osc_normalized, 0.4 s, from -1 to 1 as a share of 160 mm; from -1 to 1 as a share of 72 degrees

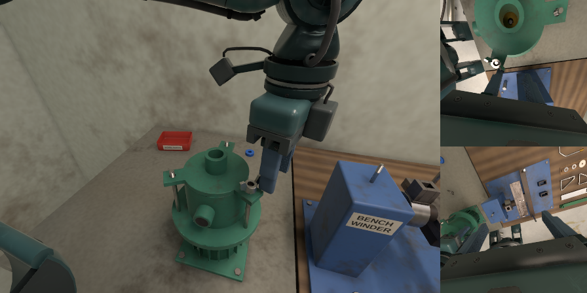R 422 -201 382, 0 0 -100, 0 -100 0, 110. L 333 32 230, 0 0 -100, 96 -27 0, 42. Base. Head 21 34. Camera 111 32 418, 77 30 -57, 36 -93 0

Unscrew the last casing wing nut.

[0.000, 0.000, 0.000, 0.000, 0.000, 0.000, -1.00, -0.013, 0.259, 0.003, -0.004, -0.003, 0.038, 0.24, 0.000, 0.000, 0.000, 0.000, 0.000]
